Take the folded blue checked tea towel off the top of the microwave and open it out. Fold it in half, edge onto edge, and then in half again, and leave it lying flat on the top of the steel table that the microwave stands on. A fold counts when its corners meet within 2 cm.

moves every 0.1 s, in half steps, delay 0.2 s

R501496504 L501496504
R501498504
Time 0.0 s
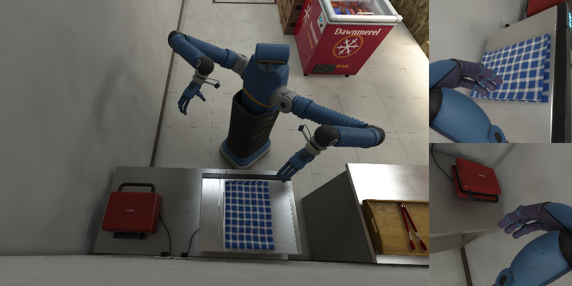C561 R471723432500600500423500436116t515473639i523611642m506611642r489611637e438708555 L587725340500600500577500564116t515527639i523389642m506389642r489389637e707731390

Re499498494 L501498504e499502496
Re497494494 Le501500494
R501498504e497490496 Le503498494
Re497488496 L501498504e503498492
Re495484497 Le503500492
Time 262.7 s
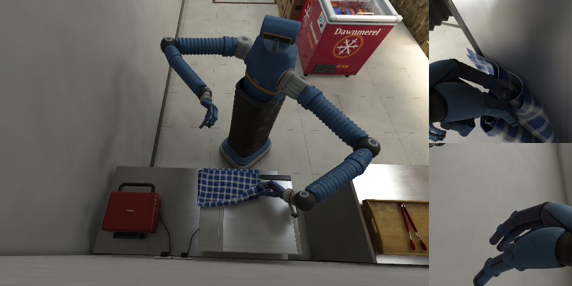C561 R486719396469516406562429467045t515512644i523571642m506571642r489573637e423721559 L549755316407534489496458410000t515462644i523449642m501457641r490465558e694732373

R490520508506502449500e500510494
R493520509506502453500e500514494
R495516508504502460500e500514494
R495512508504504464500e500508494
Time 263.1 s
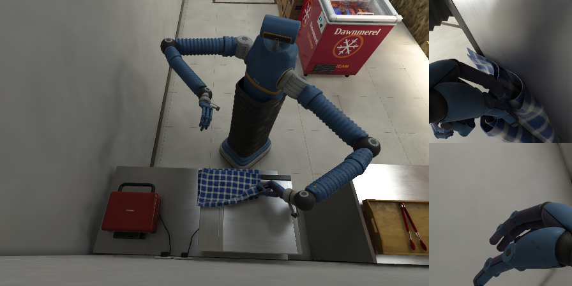C561 R484724397477532408532413462045t515512644i523571642m506571642r489573637e422724559 L549755316407534489496457410000t515462644i523449642m501457641r490465558e694731373

R494514507503504469500e501508491
R496508506502502476500e500508494
R496506506501502480500e500508494
R498502505501502487500
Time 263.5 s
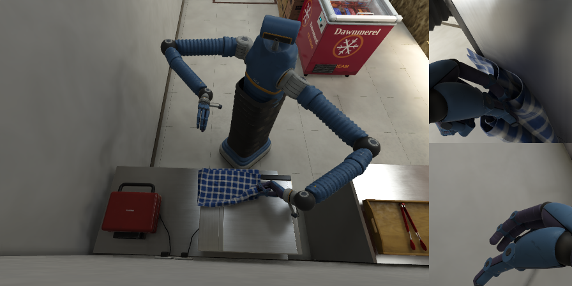C561 R483729398486540410504409459045t515512644i523571642m506571642r489573637e422726560 L549755316407534489496458410000t515462644i523449642m501457641r490465558e694732373

R500500504501502491500
hold
R500498504
hold
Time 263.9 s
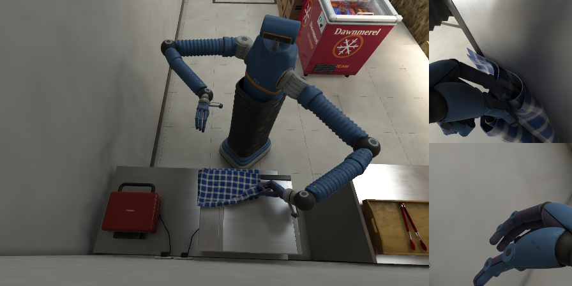C561 R483730398489542410495409458045t515512644i523571642m506571642r489573637e422727560 L549755316407534489496457410000t515462644i523449642m501457641r490465558e694731373

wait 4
R501496502
hold
hold
hold
R503514490t500503500i500498500m500497500r500498500e501514480
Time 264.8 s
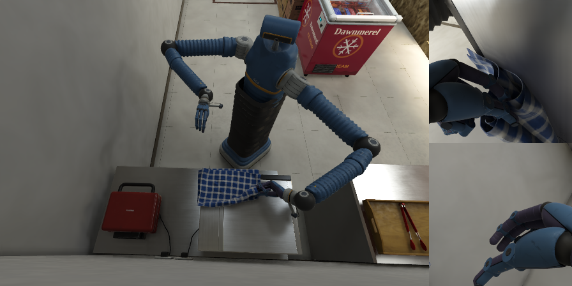C561 R482730398489542410495409458045t515512644i523571642m506571642r489573637e422727560 L549755316407534489496458410000t515462644i523449642m501457641r490465558e694732373

R505532474498498501500t500505500i500495500m500495500r500495500e504528464
R507550461t500505500m500495500e507542450
R506558453t500505500i500495500m500495500r500495500e509556443
R511558449497498499500t500504500i500495500m500495500r500495500e512560440 Le495492498
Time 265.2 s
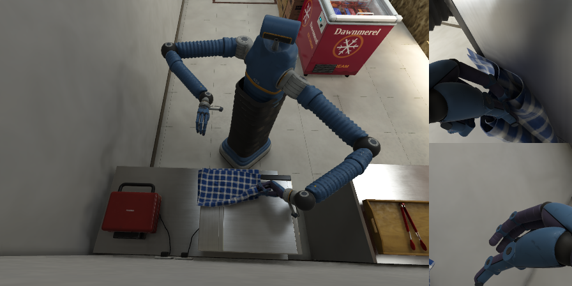C561 R483734395490542410495409458039t515515644i523569642m506569642r489571637e422730556 L549755316407534489496457410000t515462644i523449642m501457641r490465558e694732373

R510556447t500501500i501500500m500499500r500495500e514558441
R509554443t500508500i500496499m500498499e517552438
R509546439t500501500i500499500m500499500r500499500e523546431
R509538433t500504501i499497500m500498500e525540431
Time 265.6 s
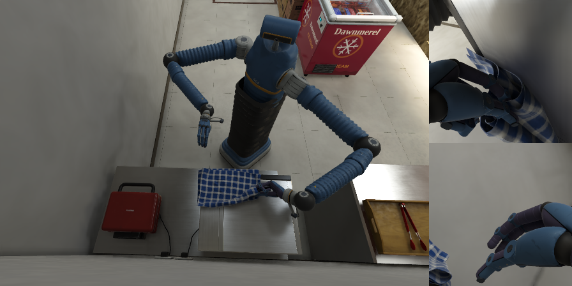C561 R485747383491541409496409459028t515520644i523564642m506563642r489564637e424741546 L549755316407534489496457410000t515462644i523449642m501457641r490465558e694731373

R507522433498500501500t500497500i500500501e528530432 L500492504500500500500
R505522445e524524444
R504512458
R501504480
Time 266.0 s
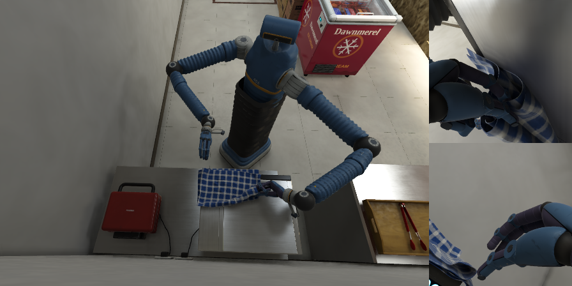C561 R487757367491541409496409459024t515523645i523562642m506562642r489563637e429749533 L549755316407534489496458409000t515462644i523449642m501457641r490465558e694731373

hold
hold
hold
L501496502
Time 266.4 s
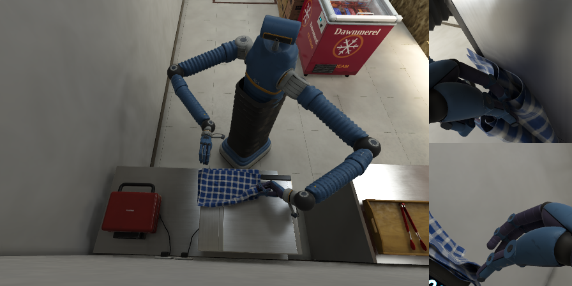C561 R487758362491541409496409460026t515521645i523562642m506562642r489563637e431751528 L549755316407534489496458409000t515462644i523449642m501457641r490465558e694731373

R503496501 L501496502
R501496502498500501500
R500498504490500502500
R498500507482500503500
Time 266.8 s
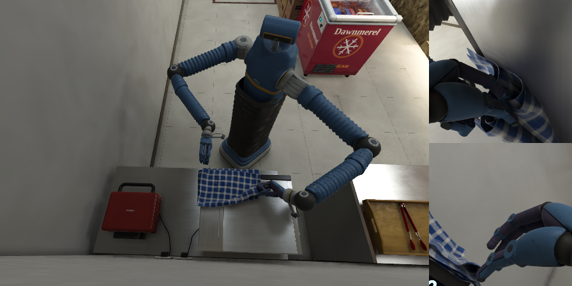C561 R487758362491541409496409460026t515521645i523562642m506562642r489563637e431751527 L549755316407534489496458409000t515462644i523449642m501457641r490465558e694731373

R498504507475500503500
R500502506473500502500
R500502500475500501500e521570488
R500502494477500502500
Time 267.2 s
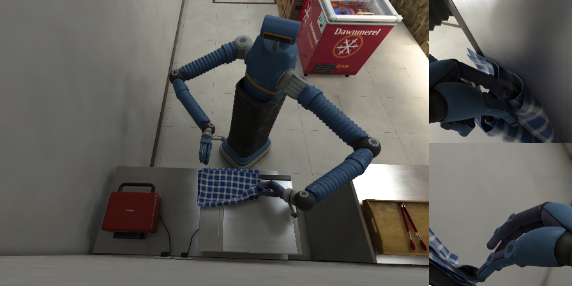C561 R487758362490528404498404472026t515521645i523562642m506562642r489563637e432762528 L549755316407534489496458410000t515462644i523449642m501457641r490465558e694731373

R500498487484500502500
R499498481
R499496479
R497498480
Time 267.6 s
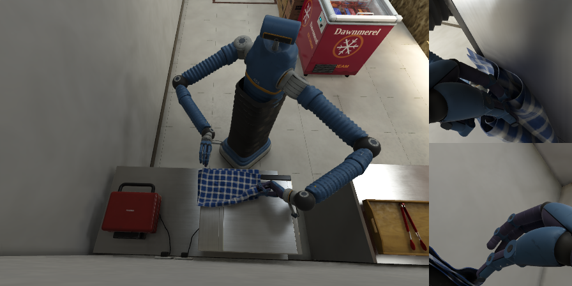C561 R487758360490514402498401486026t515521645i523562642m506562642r489563637e436773526 L549755316407534489496458409000t515462644i523449642m501457641r490465558e694731373

R499496481
R500494483e512496474
R501496491
hold
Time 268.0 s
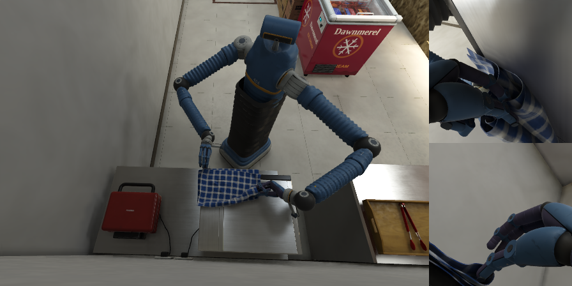C561 R486759355490514402498401486026t515521645i523562642m506562642r489563637e438774522 L549755316407534489496458409000t515462644i523449642m501457641r490465558e694731373

hold
R500494504
hold
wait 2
R501498502t500503500i500496500m500497500r500497500
